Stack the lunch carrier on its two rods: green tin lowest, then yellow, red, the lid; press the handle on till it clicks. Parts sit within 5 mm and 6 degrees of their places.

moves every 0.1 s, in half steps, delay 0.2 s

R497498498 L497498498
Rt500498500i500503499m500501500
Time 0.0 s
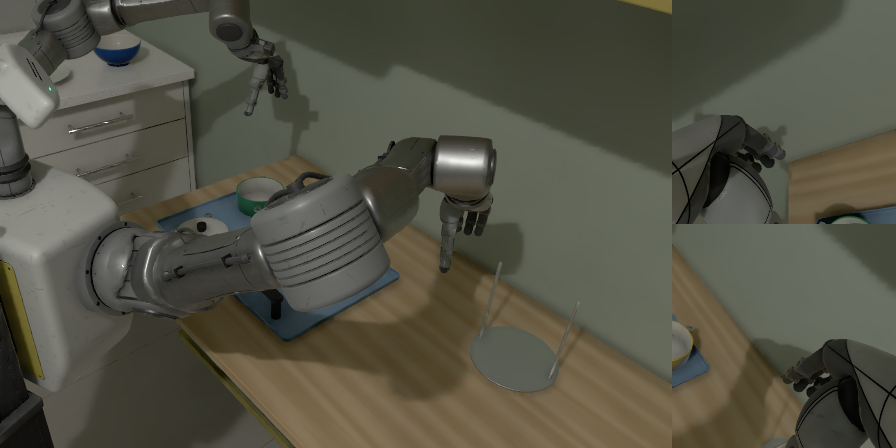C534 R559650460500600500545500589104t509490633i525612635m507613635r489613631e501583364 L472641571500600500455500411104t509510633i525388635m506387635r489387631e373601558

Rt499491496i500512494m500507496r500503499
Rt498481490i500519489m500515491r500512493
Rt498477486i500525480m500521485r500520487
Rt498481486m500519484r500521484
Rt499489491r500517485
Ri500504495m500508492r500510490
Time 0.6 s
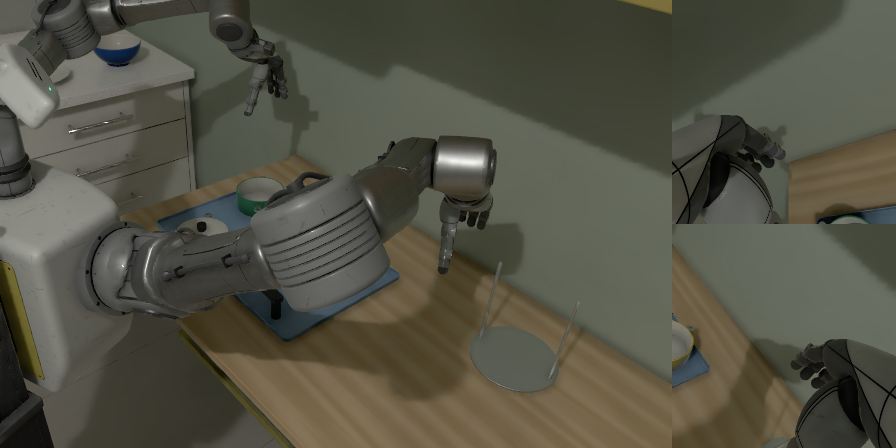C534 R559650459500600500545500589104t506468621i525635620m507631623r489629622e501583364 L472641571500600500455500411104t509510633i525388635m506387635r489387631e373601558

Rr500505494
Ri500499501m500501500r500499500
R490500508500496500500t500503502i500495505m500496505r500495505 L488498505
R478502522500490500500t500505503m500495505r500494507 L472498511
R461508542500480500500i500495505m500494505r500496504 L448498525
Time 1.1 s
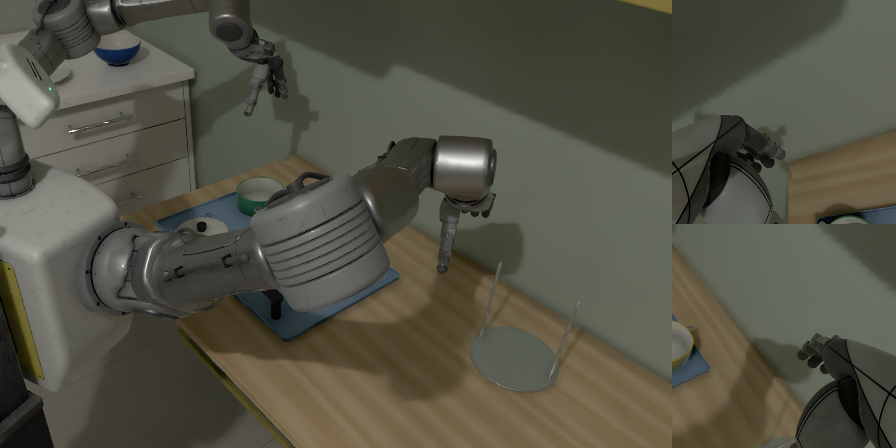C534 R558650460500600500545500589104t506461615i525641613m507641614r488641610e501583363 L472641571500600500455500411104t509510633i525388635m506387635r489387631e373601558

R444514562500472500500t500505504i500495504m500494504r500495504 L426498535
R432518576501466498500t500503502i500498501m500499500 L409498544
R426520582501462498500t499512507i500494503m500497501 L402498547
R425522583502460501500t500501502i500499502m500499502 L402498547
R427522584502460501500t499504503i500497502m500498502 L409498544
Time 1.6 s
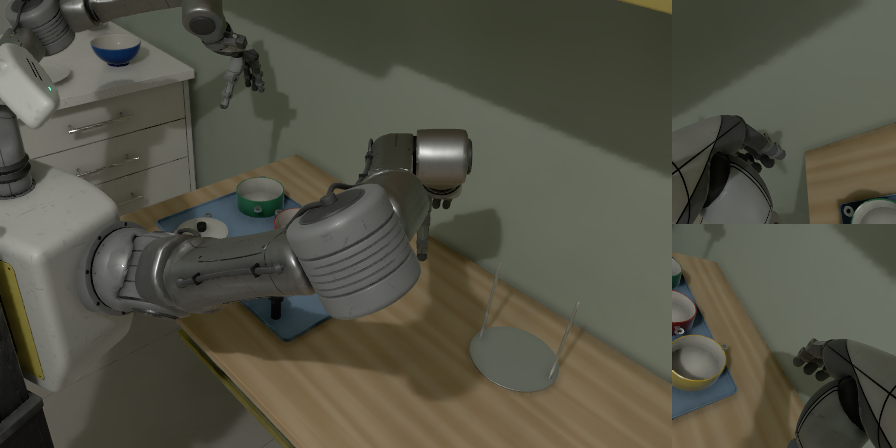C534 R546654474500600500524500597104t506468620i525634620m507634620r489633617e509588367 L455641579500600500455500411104t509510633i525388635m506387635r489387631e359602562

R427522584502462501500t498512505i500493503m500495502 L426500535
R425522583500462500500t499500500i500499501m500499500 L444498525
R425522583500460500500t499494497i500504499m500502500 L467498513
R427520584502460501500i500505498m500503500 L485498505
R426520586502462501500
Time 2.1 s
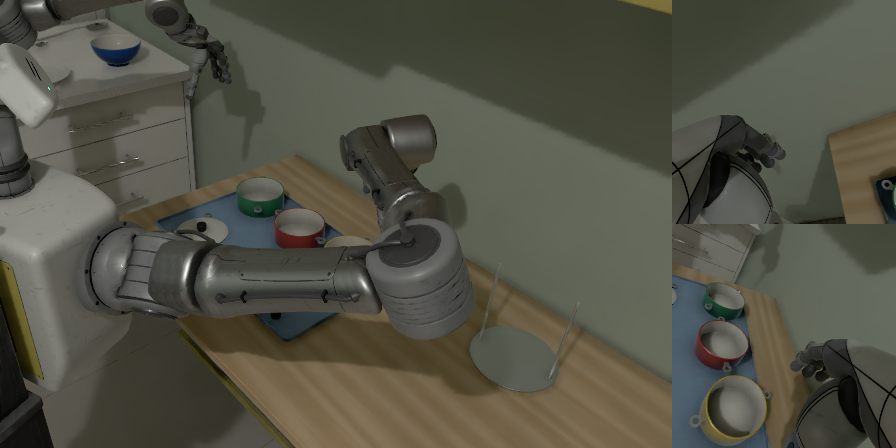C534 R528660496501600499489501599104t507476625i525629623m507630622r489633617e530606381 L436641588500600500455500411104t509510633i525388635m506387635r489387631e339605564

R426522586502462501500
R422522584502460501500t500499500e530582629
R422520584502460501500e516566630
R425520583501460498500
R425520583501462498500
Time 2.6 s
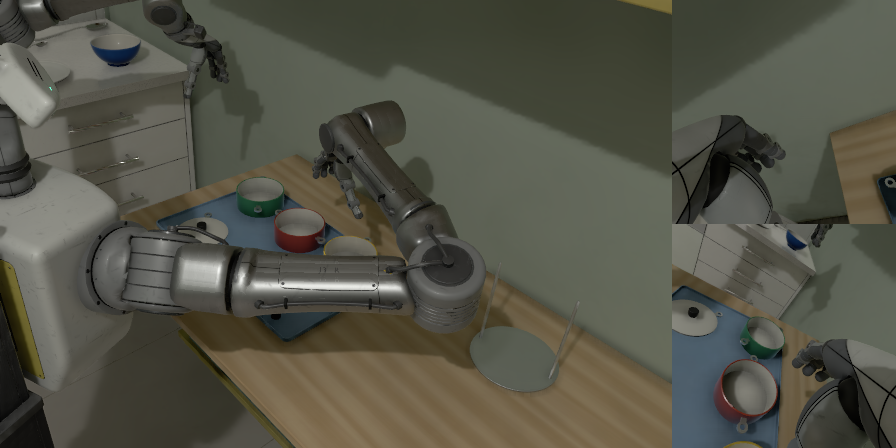C534 R509666518500600500455500589104t506469622i525632621m507633622r489633617e545633411 L436641589500600500455500411104t509510633i525388635m506387635r489387631e338605564

R425520583502462501500
R425520583502462501500
R425522583502462501500
R425522583503462499500
R427524584503462499500
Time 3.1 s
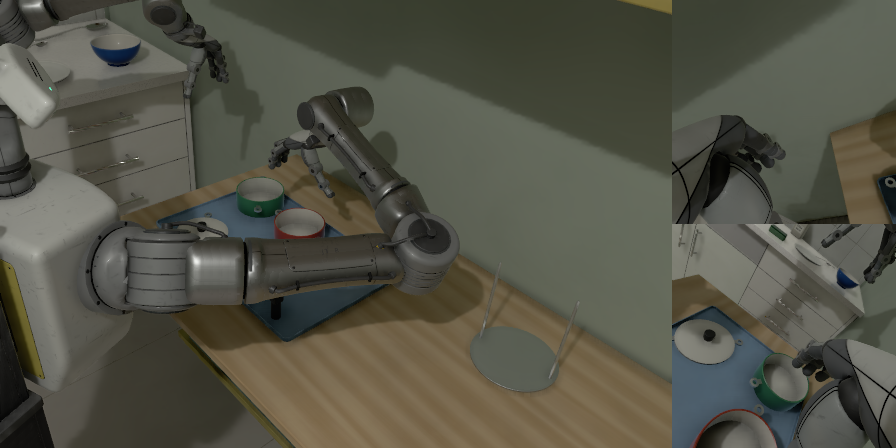C534 R490672540500600499427500568104t506469622i525632621m507633622r489633617e542645444 L436641589500600500455500411104t509510633i525388635m506387635r489387631e338605564

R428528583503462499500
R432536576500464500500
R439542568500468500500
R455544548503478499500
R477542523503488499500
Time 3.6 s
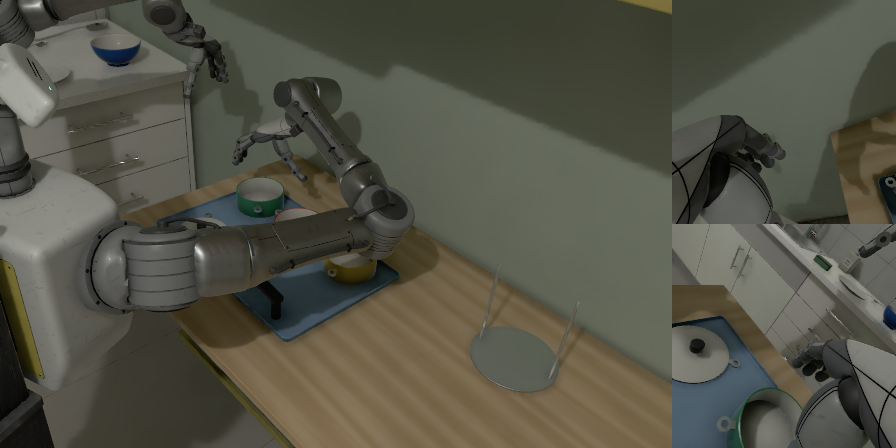C534 R472680562500600499408500540104t506469622i525632621m507633622r489633617e528651474 L436641589500600500455500411104t509510633i525388635m506387635r489387631e338605564

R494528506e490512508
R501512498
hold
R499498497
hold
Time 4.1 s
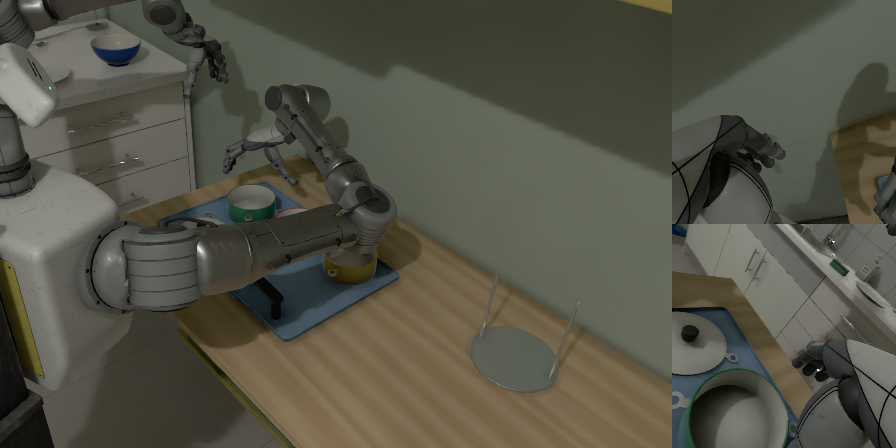C534 R468688567500600500405500532104t506469622i525632621m507633622r489633617e522655482 L436641589500600500455500411104t509510633i525388635m506387635r489387631e338605563

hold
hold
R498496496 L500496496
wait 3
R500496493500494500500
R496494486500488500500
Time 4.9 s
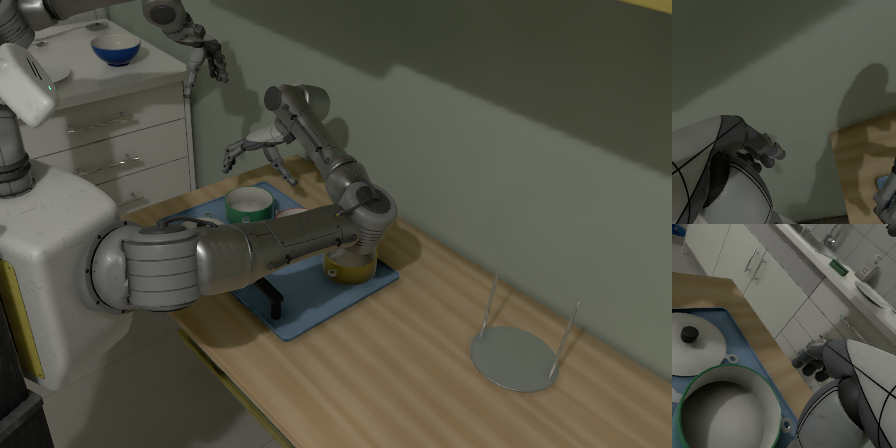C534 R468688567500600500405500533104t506469622i525632621m507633622r489633617e522655482 L436640589500600500455500411104t509510633i525388635m506387635r489387631e338605563

R492492479500480500500
R490494473500474500500
R488496470500468500500
R487498467500466500500
R487498467500466500500
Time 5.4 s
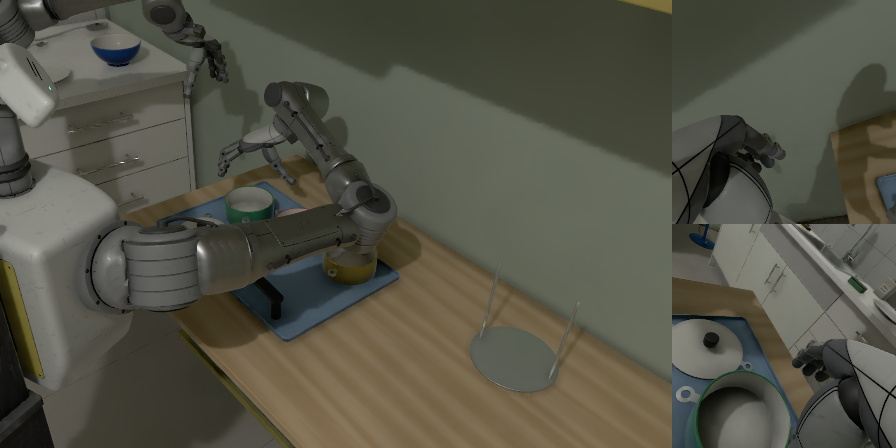C534 R466687563500600500402500517104t506469622i525632621m507633622r489633617e522655482 L436640589500600500455500411104t509510633i525388635m506387635r489387631e338605563

R490498471500470500500
R493500477500478500500
R495502485498486499500
R496502491
hold
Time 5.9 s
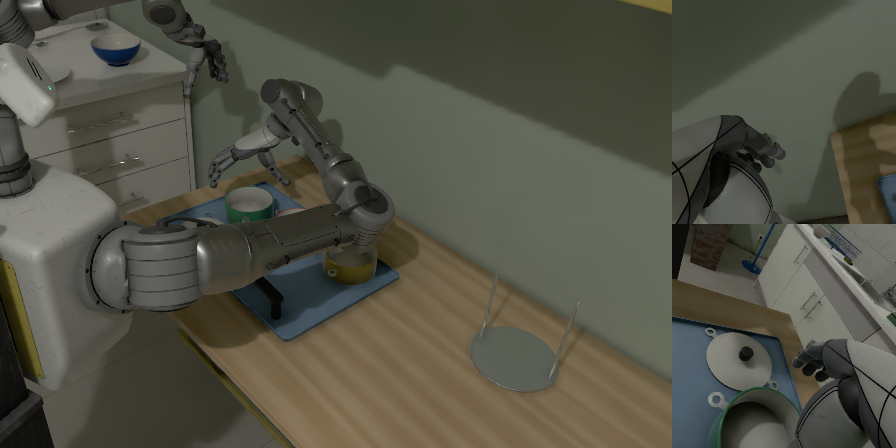C534 R464687556500600501400500492104t506469622i525632621m507633622r489633617e521655483 L436640589500600500455500411104t509510633i525388635m506387635r489387631e338605563

R499498497500500500500
hold
R501500498499500502500t500501502i500498502m500498502r500499501
R501506498499500506500t501506504i500494505m500494505r500496504
R503514499500500512500t501510504i500491507m500491507r500492506
R504520498500500516500t501511504i500493504r500490507 L499498497
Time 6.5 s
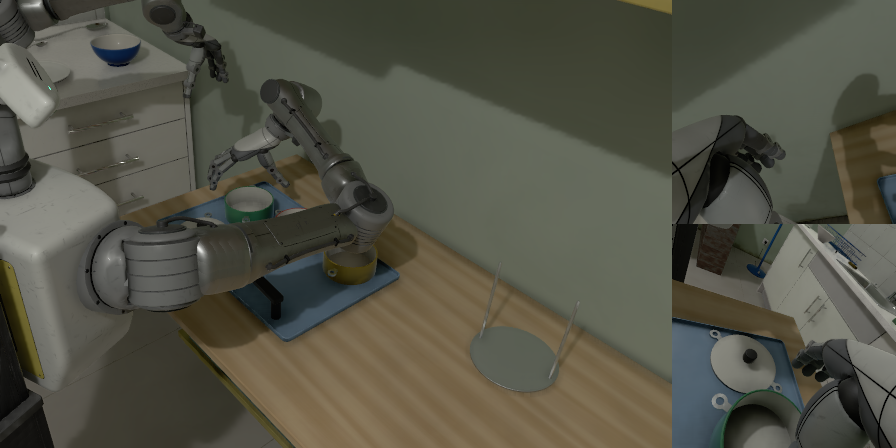C534 R463687555499600500400499490104t506470624i525631623m507632623r489632618e520655483 L436640589500600500455500411104t509510633i525388635m506387635r489387631e338605563

R504526498499500518500i500493504m500494504r500495504
R504534498499500518500i500495504m500495503r500496503
R503538499499500518500t500502500i500496503r500496503
R503536499498500515500t499495498i500497501m500497501r500497502e494528494
R501530498498500511500t499508502i500491502m500494501e494518499
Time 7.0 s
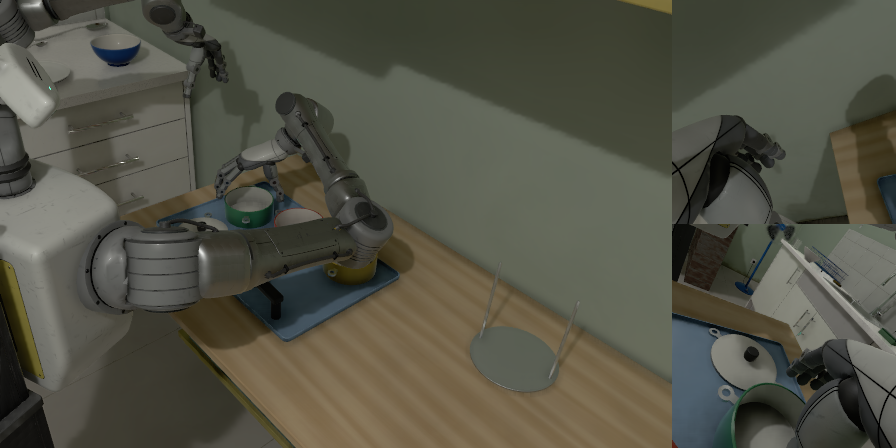C534 R464694555485599499402485490104t508483629i525621631m507621631r489622626e521662481 L436640589500600500455500411104t509510633i525388635m506387635r489387631e338605563

R501516498t500498499i500501500m500499500
Rt500499499i500503499m500501500
Rt500502500i500502499m500501500r500499501
R499500497t500501501i500501500m500501500r500499500
hold
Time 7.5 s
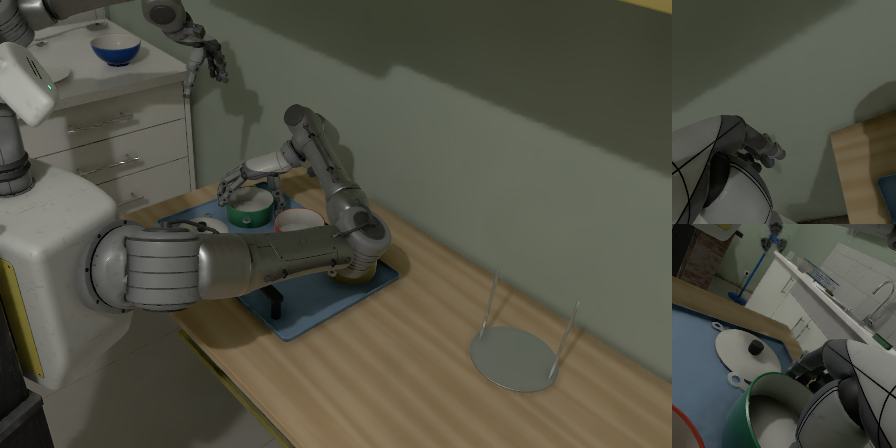C534 R464700556478598498403478490104t508482628i525618631m507618632r489620628e520667480 L436640589500600500455500411104t509510633i525388635m506387635r489387631e338604564

Rt500499500r500501500
Rt501509504i500487504m500487503r500485503
Rt502512504
Rt503519505i500494503m500499503r500486502
Rt505532506i500490502m500487502r500485502
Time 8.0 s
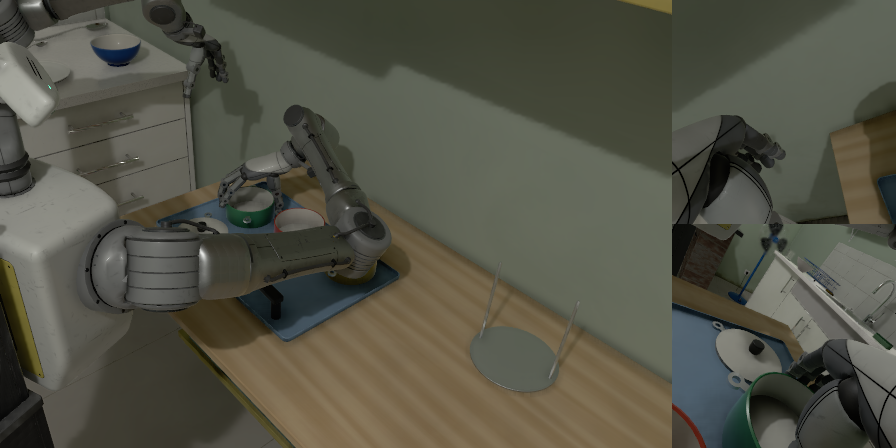C534 R464700555478598498403478490104t508485631i525614634m506614633r489612630e520667479 L436640589500600500455500411104t509510633i525388635m506387635r489387631e338604564

Ri501489502m500484501
Rt504528505r501484502
hold
Rm500486501
Rt504529506i499491503
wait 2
R498480499
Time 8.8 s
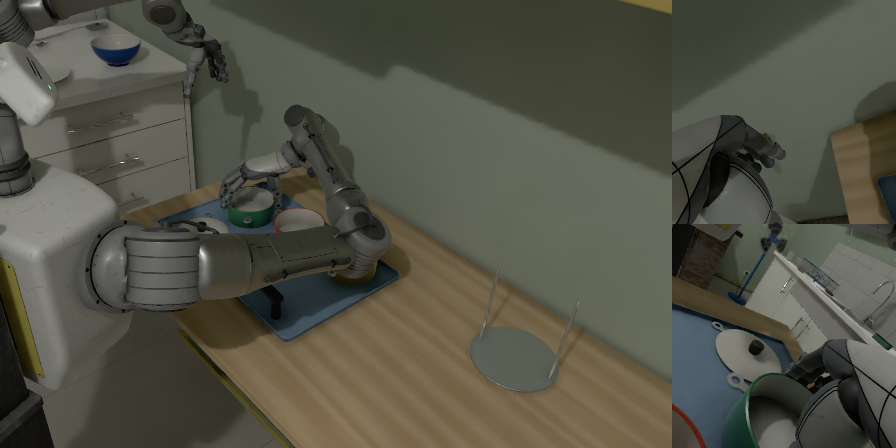C534 R464700555478598498403478490104t508487632i526613634m507613635r488612630e520667479 L436640589500600500455500411104t509510633i525388635m506387635r489387631e338604564

R498456499
R499424497
R504400493500502500500
R517390482500510500500
R534394469500518500500e537448469
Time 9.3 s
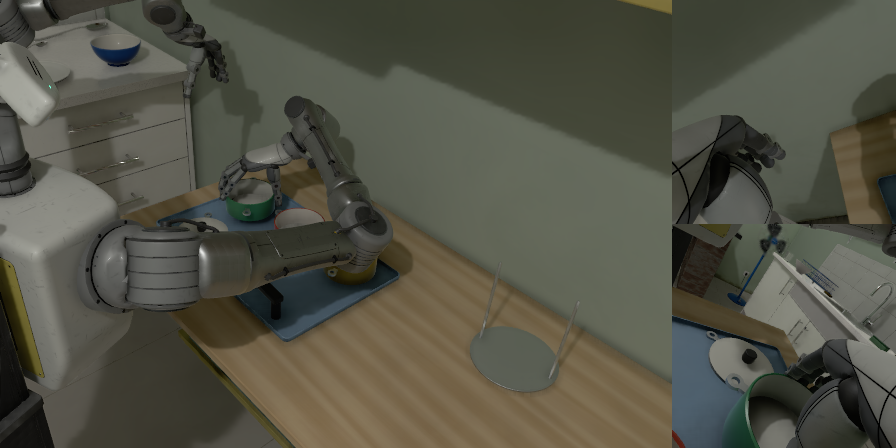C534 R464692556479598498403478490104t508486632i525614634m506614635r488612630e521663480 L436640589500600500455500411104t509510633i525388635m506387635r489387631e338604563

R555414454500528500500e554458437
R569432443502536501500e561470413
R578456435500538500500e560484394
R579470433499540502500e554484390
R578478435499540502500
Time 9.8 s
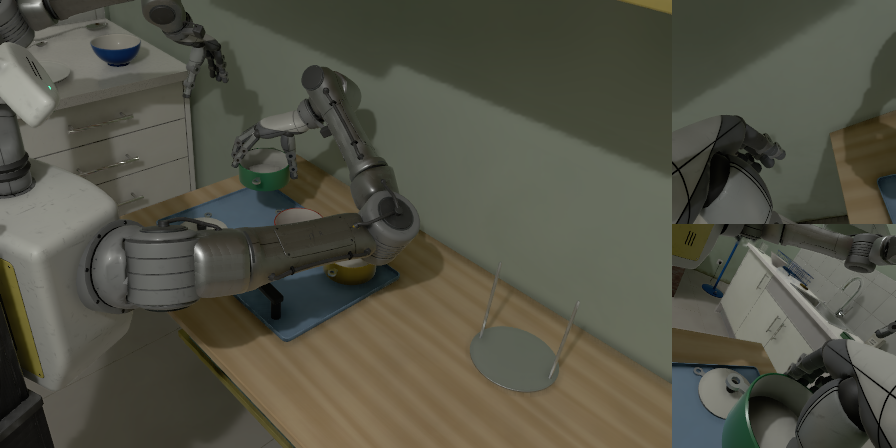C534 R475669547479598502403479509104t508486632i525614634m506614635r488612630e532652468 L436640589500600500455500411104t509510633i525388635m506387635r489387631e338604563

R577480436500540500500
R577480436500540500500
R576480434500540500500
R576478434500540500500
R575480435498538499500e502456390
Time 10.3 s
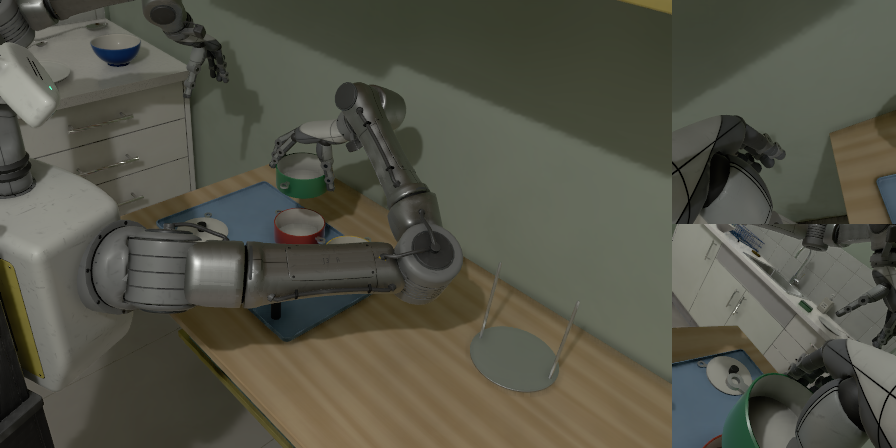C534 R495663531481598510412478543104t508486632i525614634m506614635r488612630e544647437 L436640589500600500455500411104t509510633i525388635m506387635r489387631e338604564

R574480437498538499500e496446393
R574480437500540500500
R575480435500540500500
R577476436498540499500
R575478435498540499500
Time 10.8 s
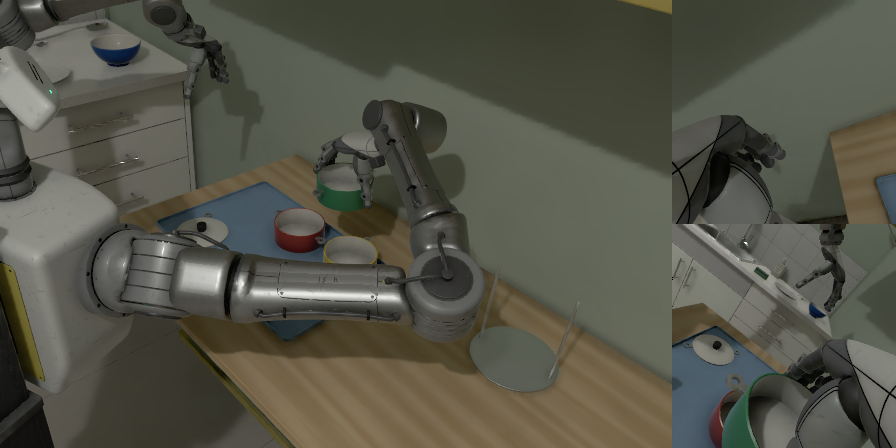C534 R516658515485598516433478571104t508486632i525614634m506614635r488612630e544634406 L436641588500600500455500411104t509510633i525388635m506387635r489387631e338606563

R575480435498540499500e448392418
R575478435500540500500
R575478435498540499500
R574480434498540499500
R575478435499540497500
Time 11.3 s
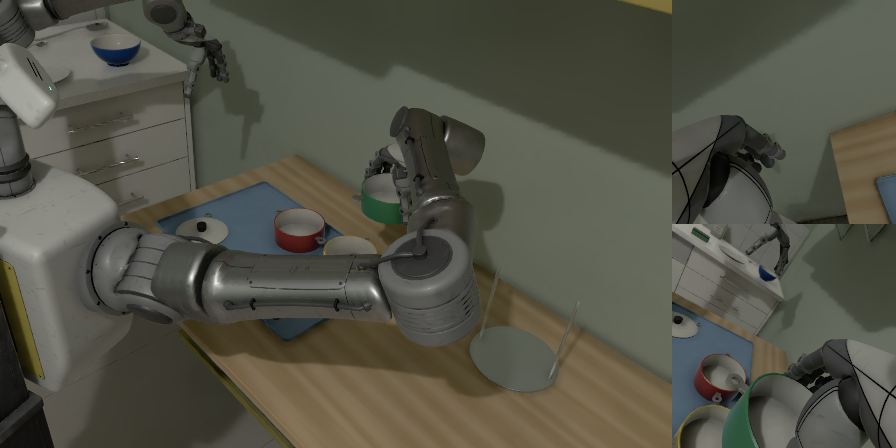C534 R537653499491598520463478590104t508486632i525614634m506614635r488612630e531608382 L436640589500600500455500411104t509510633i525388635m506387635r489387631e338604564

R575478435499540497500e451452473
R574480434498540499500e462474473
R575480435500540500500e469482474
R574480437498540499500e473482479
R573484439498540499500e476484486
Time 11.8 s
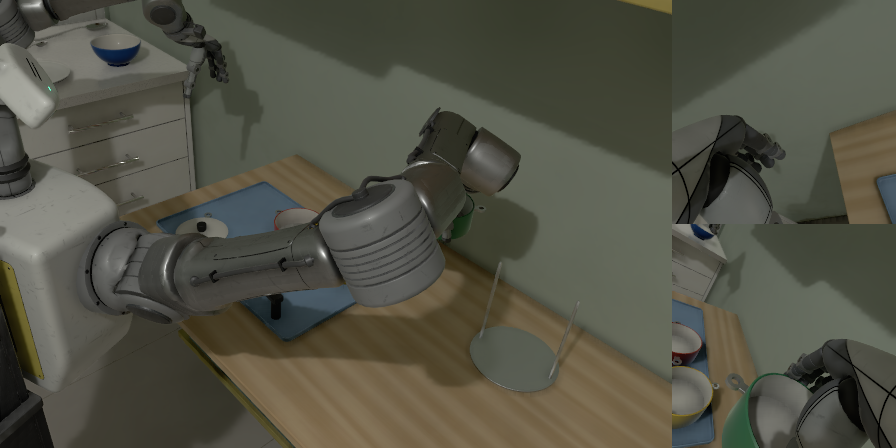C534 R557649483499598522498478598104t508486632i525614634m506614635r488612630e516590374 L436640589500600500455500411104t509510633i525388635m506387635r489387631e338605564

R573490439498540499500e479482492
R574498437499540497500e484488495
R574504437499540497500e487484502
R572510441498540499500e492482514
R564512447498536499500e496478523
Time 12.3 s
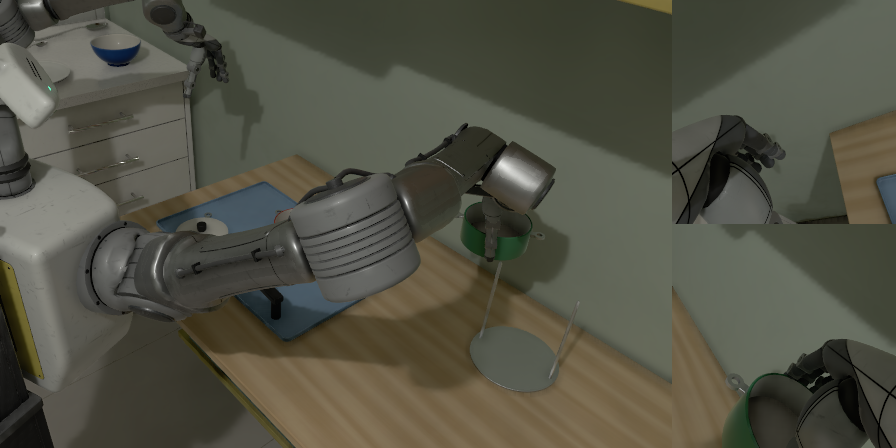C534 R578646466507598521532478592104t508486632i525614634m506614635r488612630e509586369 L436640589500600500455500411104t509510633i525388635m506387635r489387631e338605564

R550512460498528499500
R532508473499518497500
R514504488499510497500
R503500495
hold
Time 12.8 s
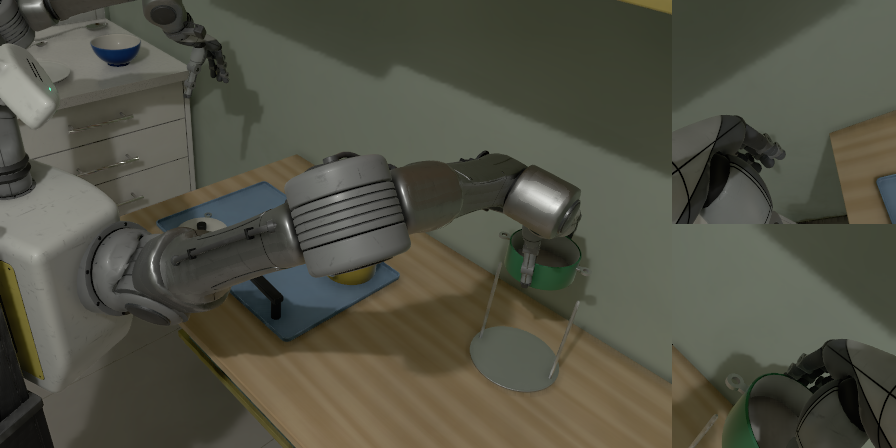C534 R593649454512598518556478580104t508486632i525614634m506614635r488612630e507582372 L436640589500600500455500411104t509510633i525388635m506387635r489387631e338605564

hold
hold
R496496500
R493496500
hold
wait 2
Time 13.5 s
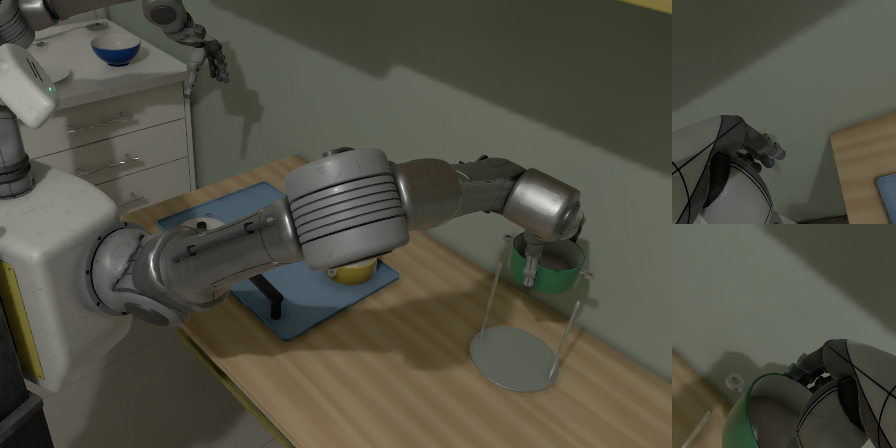C534 R594650454513598517558478579104t508486632i525614634m506614635r488612630e507581373 L436640589500600500455500411104t509510633i525388635m506387635r489387631e338605564

R497512498502500501500
R497530498
R497544498501498503500
R498548496501498503500
R499540497
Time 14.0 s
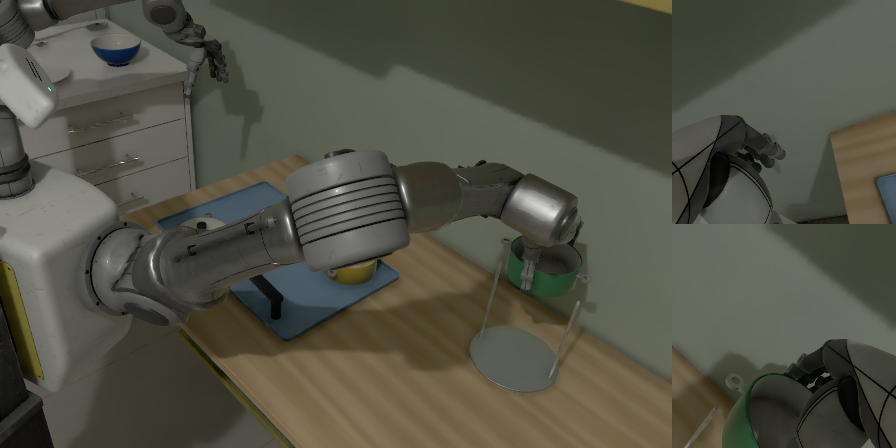C534 R594653454513597518558478579104t508486632i525614634m506614635r488612630e508581373 L436640589500600500455500411104t509510633i525388635m506387635r489387631e338605564

R497530498
R496520500
R497516498
R497508498
hold
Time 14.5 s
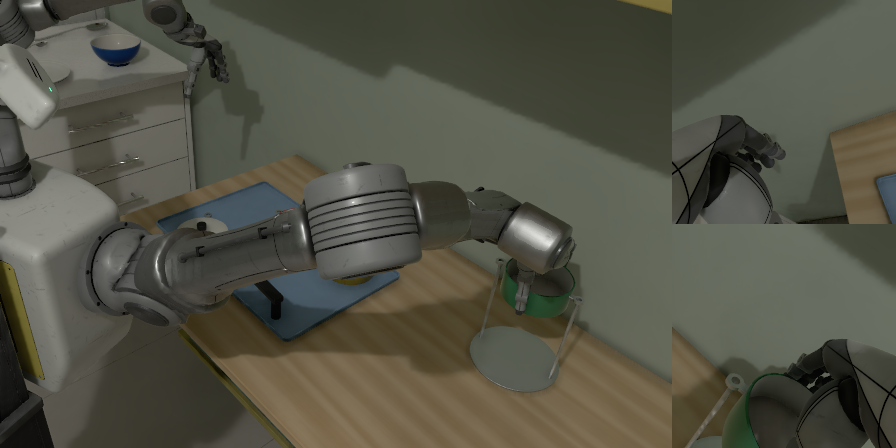C534 R594663454511598519557478579104t508486632i525614634m506614635r488612630e511584374 L436640589500600500455500411104t509510633i525388635m506387635r489387631e338605564

hold
hold
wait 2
R499494497
hold
hold
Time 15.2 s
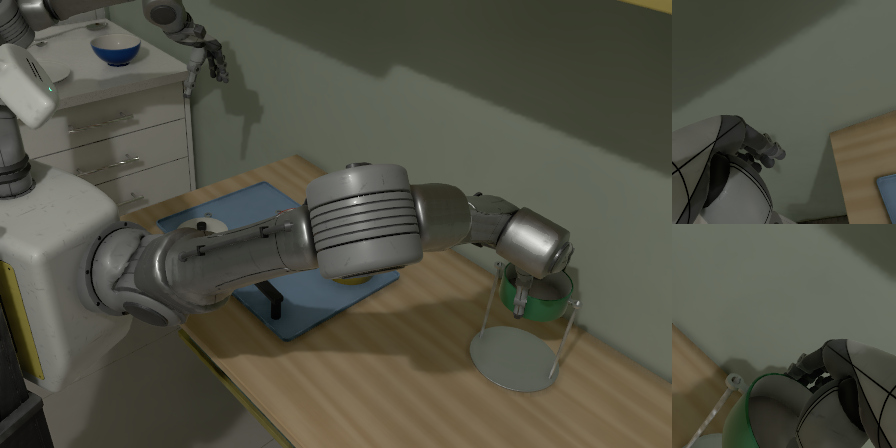C534 R594665454511598519557478579104t508486632i525614634m506614635r488612630e512585374 L436640589500600500455500411104t509510633i525388635m506387635r489387631e338605564

hold
R497510498
R497528498
R498550499
R498566499
R496574500
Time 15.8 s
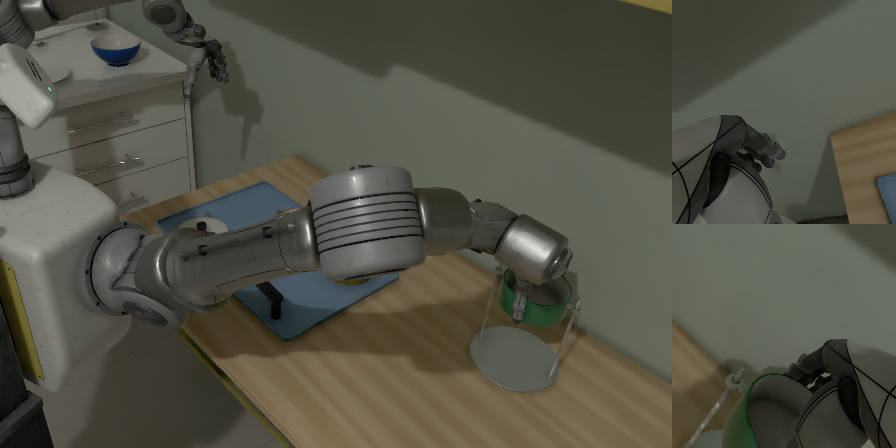C534 R594668453511598519557478579104t508486632i525614634m506614635r488612630e512585374 L436640589500600500455500411104t509510633i525388635m506387635r489387631e338605564

R496576500
R497576498
R498574496
R498564496
R498550496
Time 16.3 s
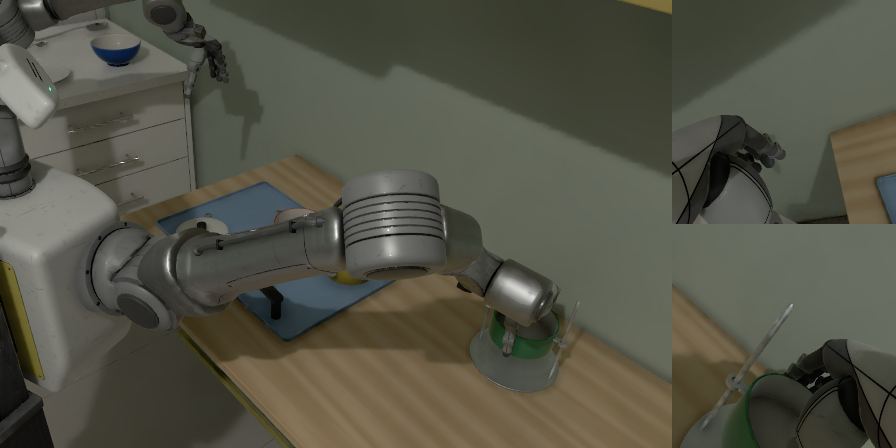C534 R594689454511598519557478579104t508486632i525614634m506614635r488612630e520590381 L436640589500600500455500411104t509510633i525388635m506387635r489387631e338605564

R497532498
R497516498
R497504498
hold
hold
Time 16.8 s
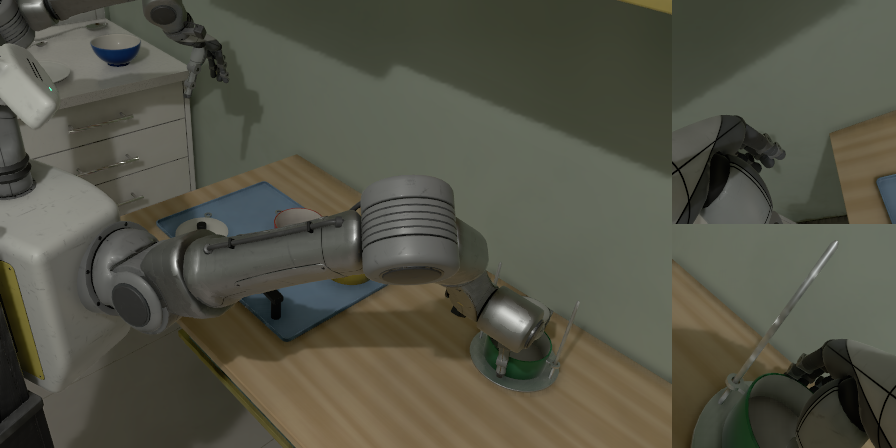C534 R594700454511598519557478579104t508486632i525614634m506614635r488612630e525594385 L436640589500600500455500411104t509510633i525388635m506387635r489387631e338605564

hold
R498496499t502515504i500495502m500493501r501492501
R498494499t500501500i500499500m500500501r500500501
Rt500499500i500500499m500501500r500501500
Rt500499499i500500499m500501499
Rt500499499i500502499r500501500
Rt500499499m500501498r500501500
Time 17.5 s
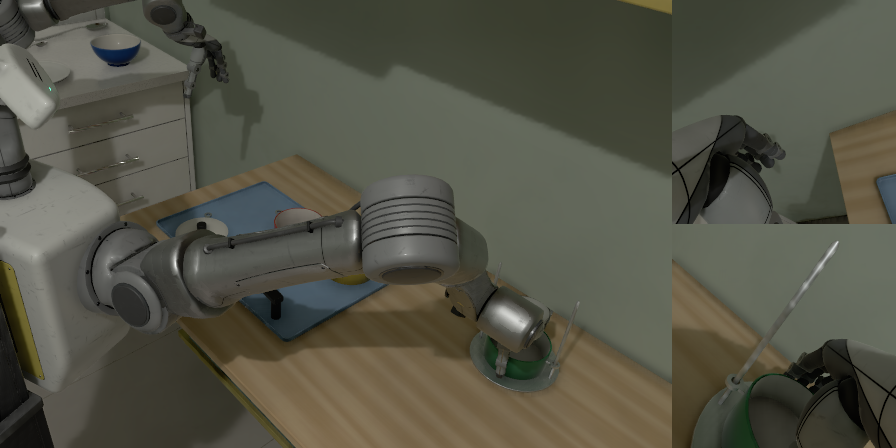C534 R594699454511598519557478579104t508484631i525615633m506615635r488614630e525594386 L436640589500600500455500411104t509510633i525388635m506387635r489387631e338605564

Rt499495497i500505497m500505497r500505499
Rt499493496i500508495m500508495r500509495
Rt499492496i500511493m500510493r501512493
R497494498t499490496i499511492m500511492r501507494
R497482498t499492496i499509493m500509493r501510493
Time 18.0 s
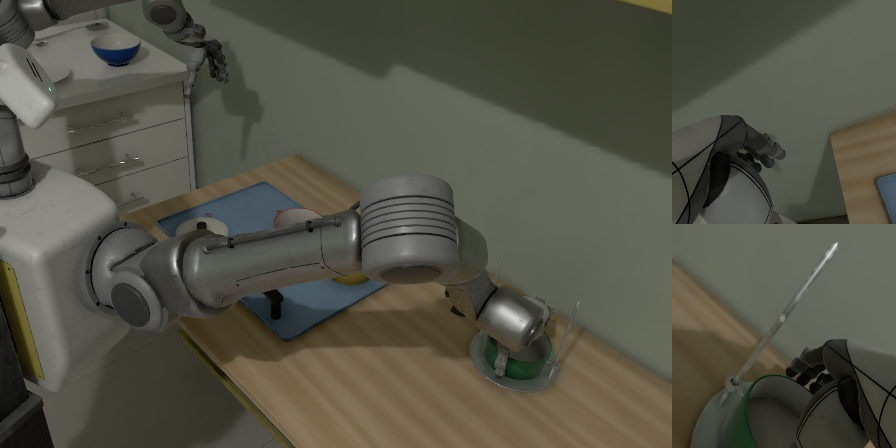C534 R594699454511598519557478579104t507479627i526622629m506622630r488621627e525594386 L436640589500600500455500411104t509510633i525388635m506387635r489387631e338605564

R498462499i500504497r500507495
R499438497
R497416498
R497402498e467482457
R499394497t500500499e466484459
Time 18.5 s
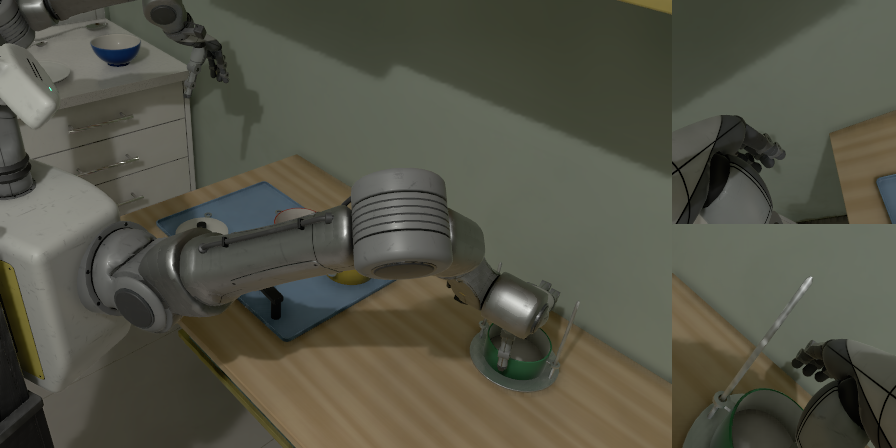C534 R594691454512598519557478579104t506470624i525632622m506632622r489633618e522591383 L436640589500600500455500411104t509510633i525388635m506387635r489387631e338605564

R499394497e468484467
R498394499e470482475
R496400500e475486480
R496410500e480490486
R498432499e488494493
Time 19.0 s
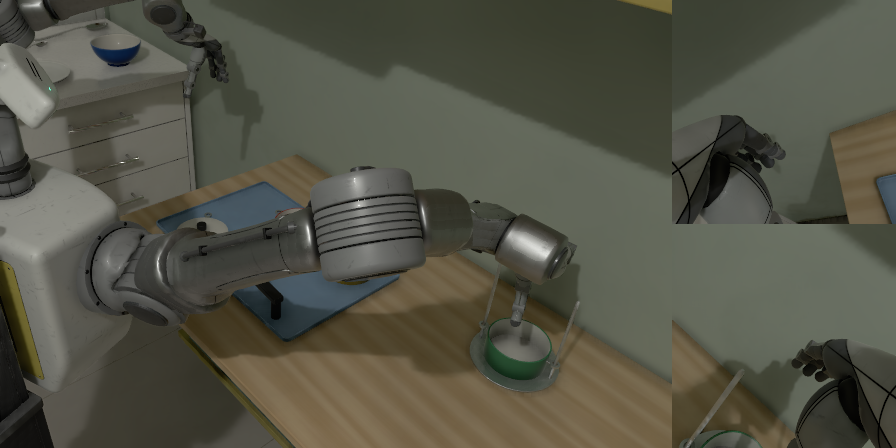C534 R594667453512598519557478579104t506469622i525632622m506632622r489633618e513586374 L436640589500600500455500411104t509510633i525388635m506387635r489387631e338605564

R498454499e495496497
R498476499
hold
hold
hold
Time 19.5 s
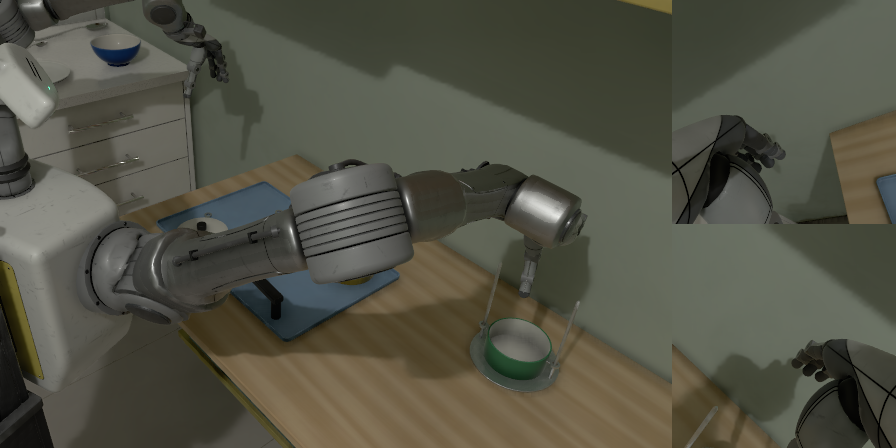C534 R594652453511598519557478579104t506469622i525632622m506632622r489633618e508583371 L436640589500600500455500411104t509510633i525388635m506387635r489387631e338605564

B497500500
B489499500
B476498500
B463496500
B452495500
B443494500
